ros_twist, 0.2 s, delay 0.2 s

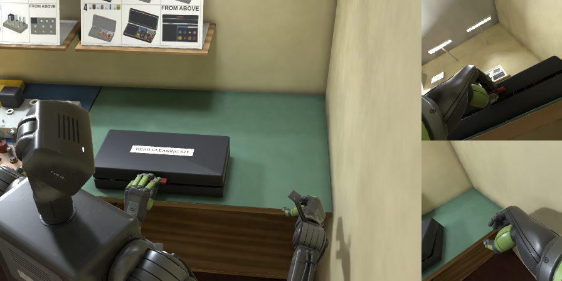R 567 -243 906, 30 76 -57, 93 -36 1, 32, tips 15 23 124, 21 71 125, 4 71 125, -13 71 121, -28 73 109. L 451 157 889, 97 22 -7, -7 -3 -100, 1, tips 15 -36 124, 22 -53 126, 4 -53 125, -13 -54 121, -28 -49 110. Base. Camera -350 -648 1953, 62 46 -63, 57 -82 -4

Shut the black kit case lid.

right_twist: {linear: {x: 0.000, y: 0.000, z: 0.000}, angular: {x: 0.00, y: 0.00, z: 0.00}}
right_gripper: {position: 0.032}
right_thumb: {thumb_x: 0.000, thumb_y: 0.000, thumb_z: 0.000}
right_index: {index_x: 0.000, index_y: 0.000, index_z: 0.000}
right_middle: {middle_x: 0.000, middle_y: 0.000, middle_z: 0.000}
right_ring: {ring_x: 0.000, ring_y: 0.000, ring_z: 0.000}
right_little: {little_x: 0.000, little_y: 0.000, little_z: 0.000}
left_twist: {linear: {x: 0.001, y: 0.000, z: -0.006}, angular: {x: 0.00, y: 0.00, z: 0.00}}
left_gripper: {position: 0.000}
left_thumb: {thumb_x: 0.000, thumb_y: 0.000, thumb_z: 0.000}
left_index: {index_x: -0.001, index_y: 0.007, index_z: 0.000}
left_middle: {middle_x: 0.000, middle_y: 0.000, middle_z: 0.000}
left_ring: {ring_x: 0.000, ring_y: 0.000, ring_z: 0.000}
left_little: {little_x: 0.000, little_y: 0.000, little_z: 0.000}
cmd_vel: {linear: {x: 0.000, y: 0.000}, angular: {z: 0.00}}
